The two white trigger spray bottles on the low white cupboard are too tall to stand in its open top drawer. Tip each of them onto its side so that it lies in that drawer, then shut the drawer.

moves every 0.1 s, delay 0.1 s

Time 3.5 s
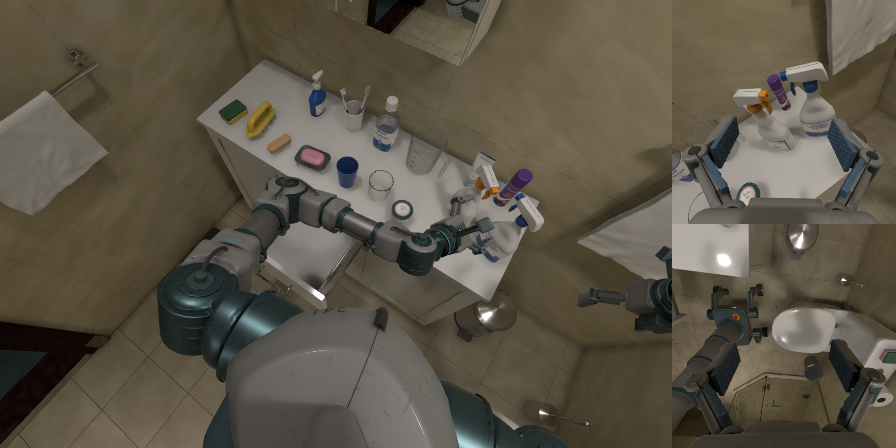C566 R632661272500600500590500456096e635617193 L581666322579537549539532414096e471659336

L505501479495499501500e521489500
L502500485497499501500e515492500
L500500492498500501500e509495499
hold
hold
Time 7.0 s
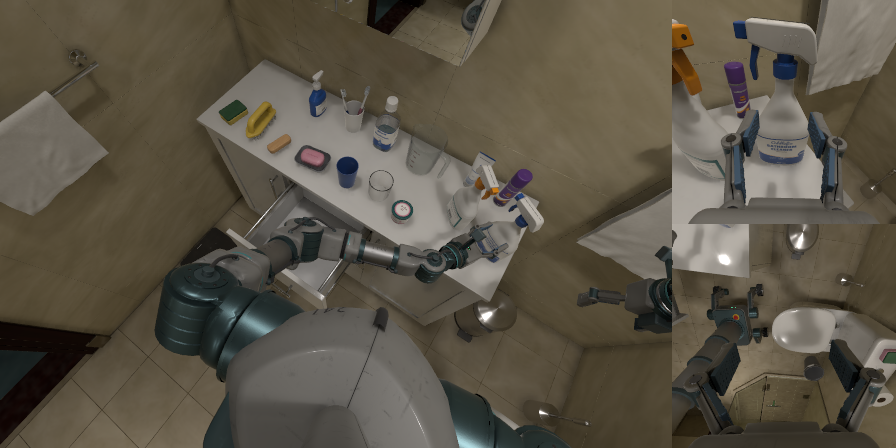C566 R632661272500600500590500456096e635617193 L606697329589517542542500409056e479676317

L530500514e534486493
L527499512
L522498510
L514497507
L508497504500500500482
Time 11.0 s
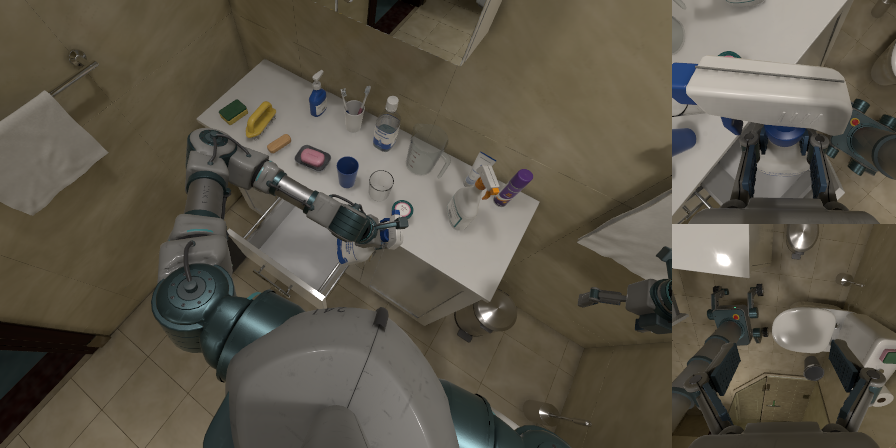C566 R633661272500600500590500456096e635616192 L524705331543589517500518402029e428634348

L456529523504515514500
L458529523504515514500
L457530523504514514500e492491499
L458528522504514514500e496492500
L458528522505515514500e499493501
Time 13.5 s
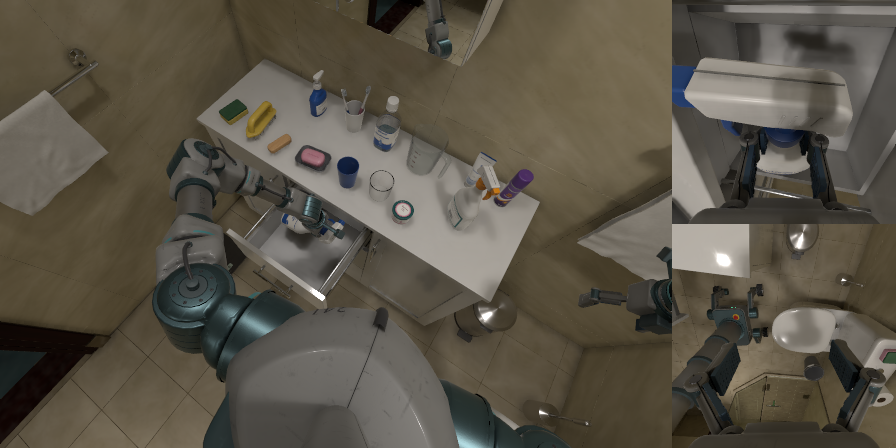C566 R633661271500600500590500456096e636616192 L484757357511599513443517419030e426643344

L502548506e533533493
L503544506e535532491
L505539506e532532487
L505535506502499503500e528534483
L505533505
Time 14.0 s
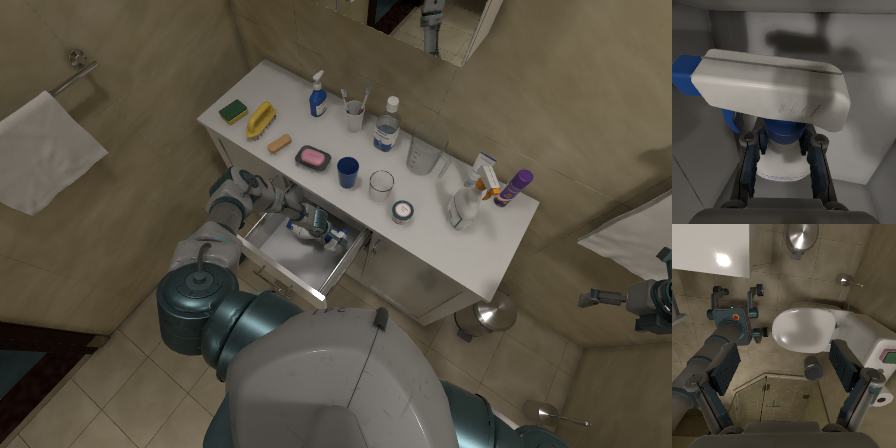C566 R633661272500600500590500456096e636616192 L486783361508599515443517419030e442661338

L504530504
L503525503
L501518503
L500511502
L500505500
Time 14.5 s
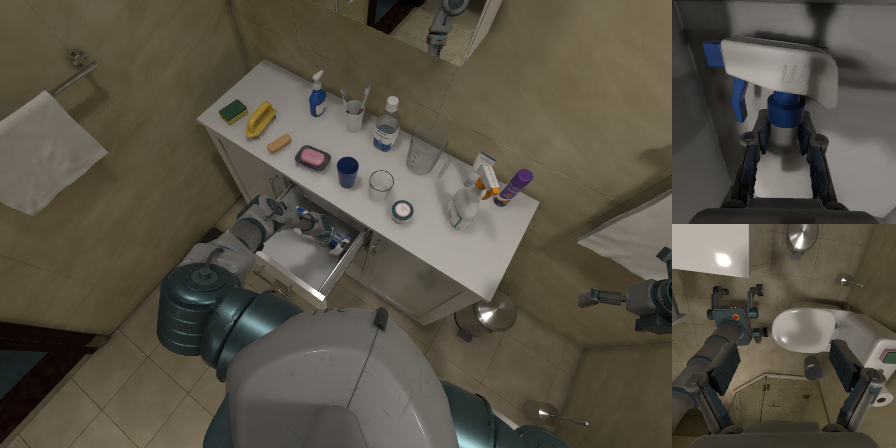C566 R633661272500600500590500456096e635616192 L488796363508599515443517419029e453673328

L500501500
hold
L499497500500500499500
hold
hold
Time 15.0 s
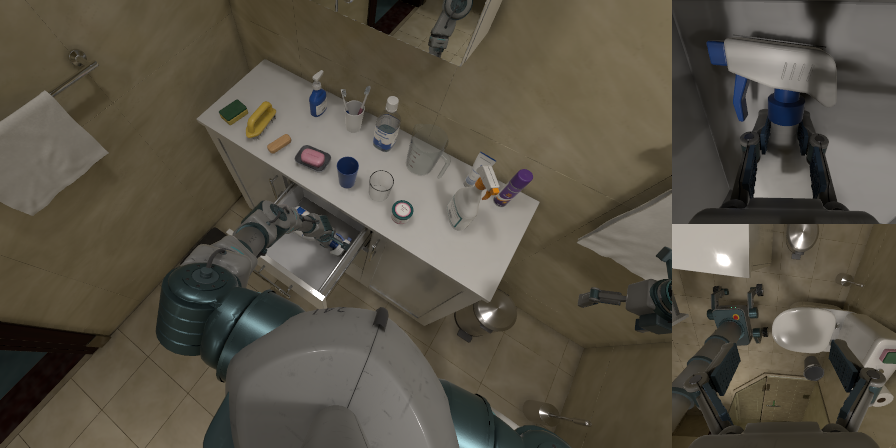C566 R633661272500600500590500456096e635616192 L488797363509599515444517419029e454674327

L499498499499500499513
hold
L499498499500500499500
hold
hold
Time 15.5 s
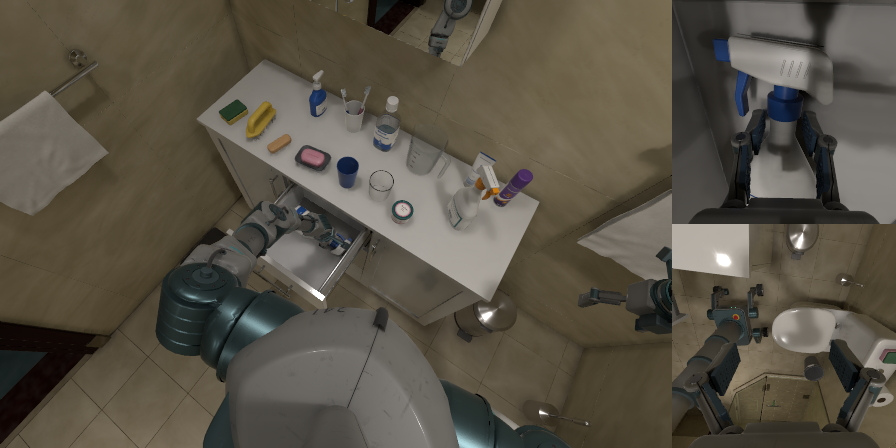C566 R633661272500600500590500456096e636616192 L489797364510599514444517419042e454674327

hold
hold
L498493499
L498487498
L497478496500500498500
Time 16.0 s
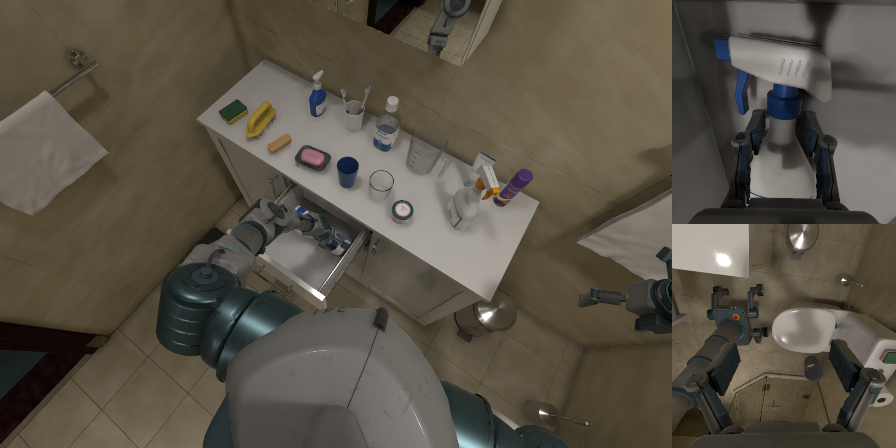C566 R633661272500600500590500456096e635616192 L488794364510598514444517419042e451672329

L494470492499499496500e473471525
L491460488497497493500
L491454484496496489503
L494451482496495486500
L500451482496495483500
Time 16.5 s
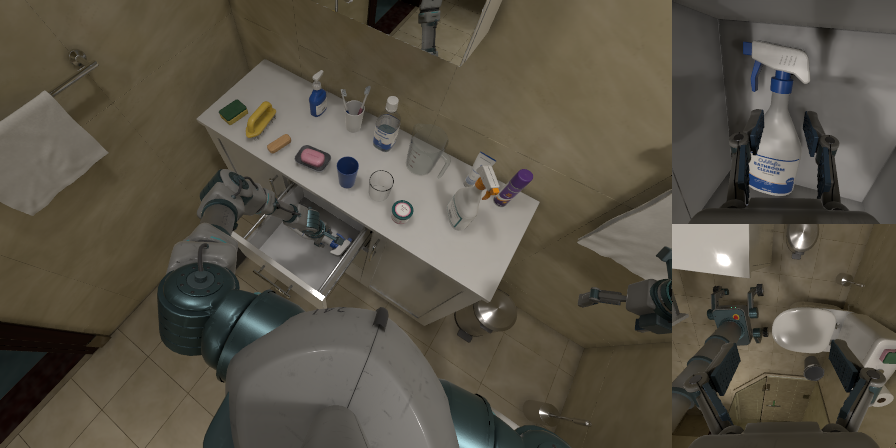C566 R633661272500600500590500456096e636616192 L485773357524596511452522415045e428655339

L509452483497496481500
L517453483497497481504
L526454484498499481500
L532455486499500480500
L535455486500500480500
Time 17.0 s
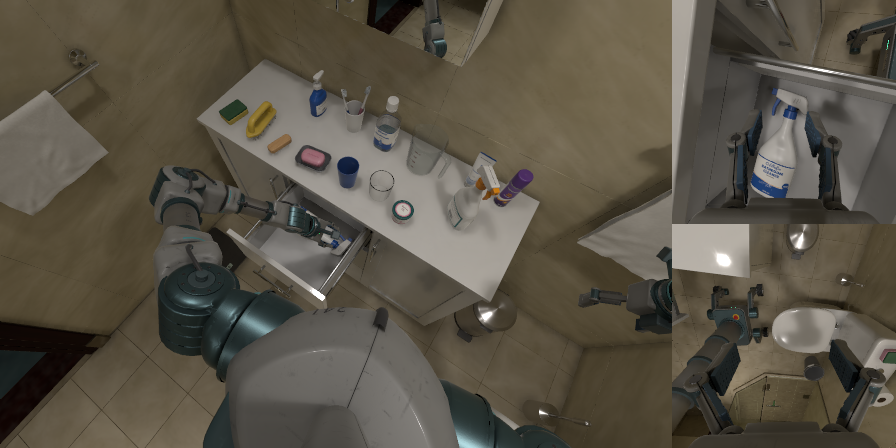C566 R633661272500600500590500456096e636616192 L497748349555583510466533412049e409649334

L536454486500499480505
L536454487500499480500
L537456488499499480500
L539459493497498481500
L542463499495496482500
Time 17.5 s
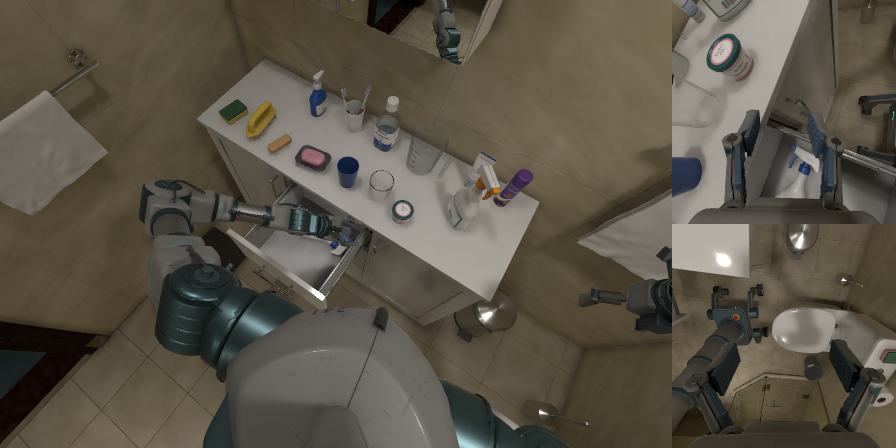C566 R633661272500600500590500456096e636616193 L517725343580559510481541411054e405654328

L545467505493494484500
L546470509491493486500
L547473512490492487500
L548474513489492487500
L548474514489492487500
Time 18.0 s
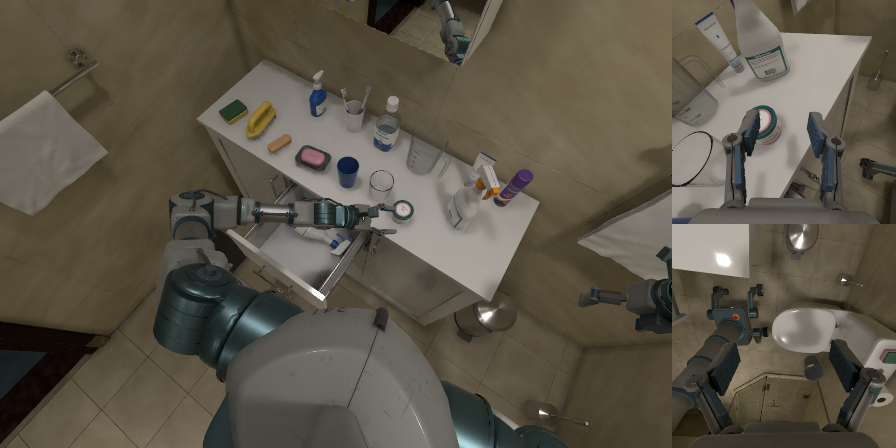C566 R633661272500600500590500456096e636616193 L543710348591539513502527404054e418665328

L548474515489492487500
L546477514489492488500
L545478514490492489500
L538483512491493490500
L529489509493495492500
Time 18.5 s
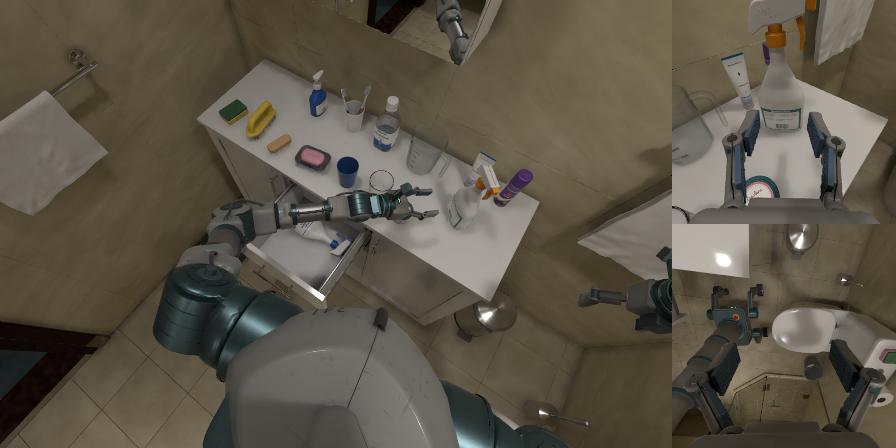C566 R633661272500600500590500456096e635616192 L568699356596522519519505402054e439675326

L519494505496496495500
L511497503498498497500
hold
L500498500
hold
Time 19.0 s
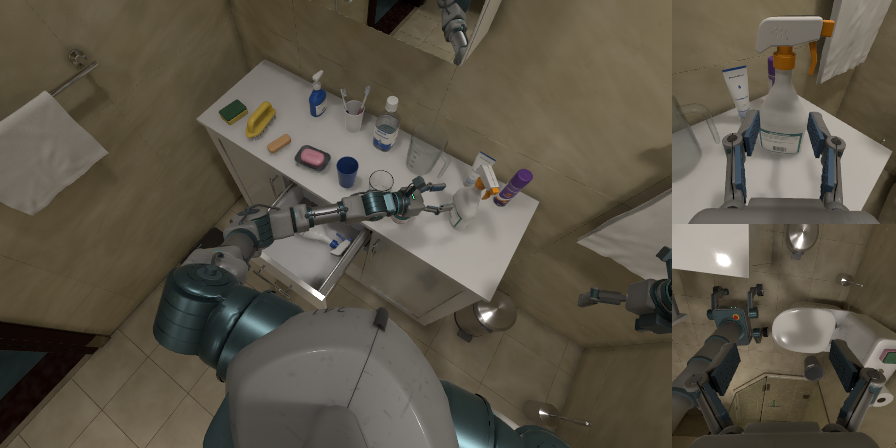C566 R632661272500600500590500456096e635616193 L574697358596518522522500402054e445677324

hold
L504499501
L511499502
L522498505
L532498507
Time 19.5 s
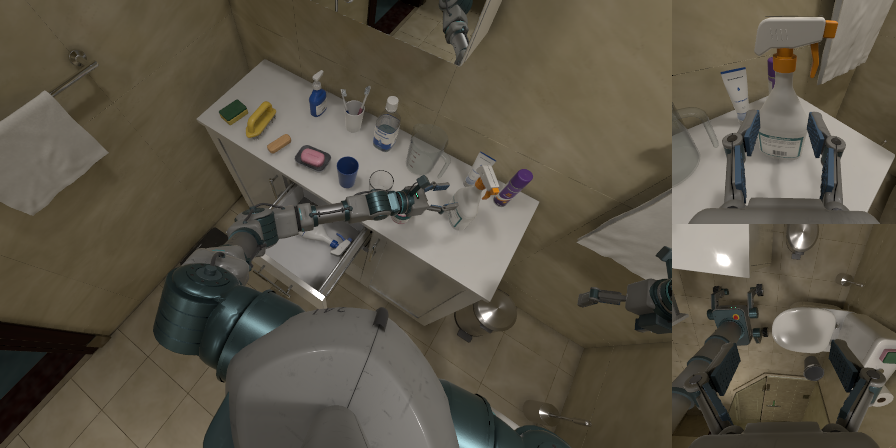C566 R633661272500600500590500456096e636616193 L580698359596518522522500402054e452676325

L535498508
L533498507
L528497506
L524498505
L516498503
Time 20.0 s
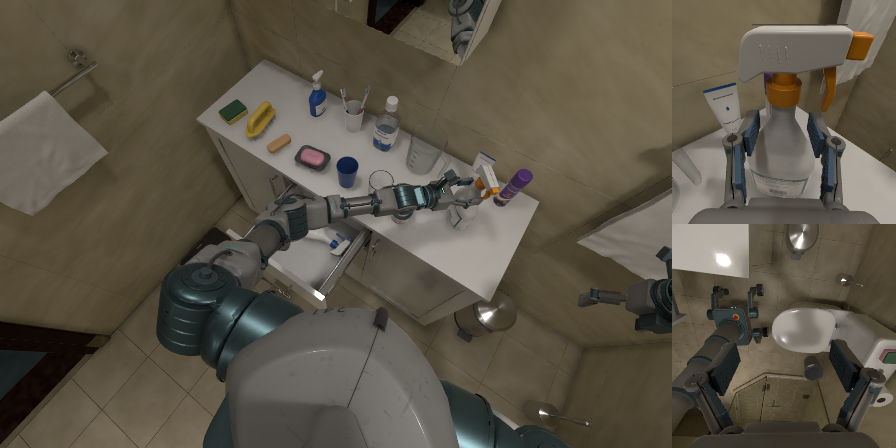C566 R632661272500600500590500456096e635616193 L597698363596517522522500402054e470669328

L508497502500499500484
L502494501
L499492499
hold
L498497499
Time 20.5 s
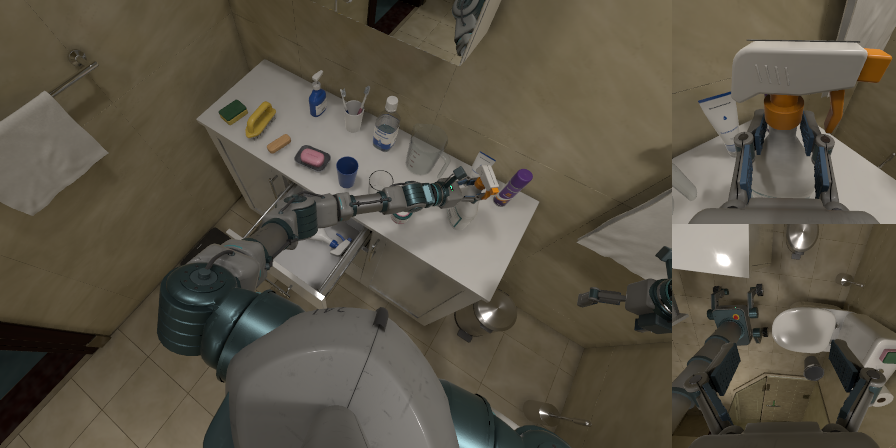C566 R632661272500600500590500456096e635616193 L600696364596518522523500403038e473668328

hold
L499498499500500500462
hold
L498498499
hold
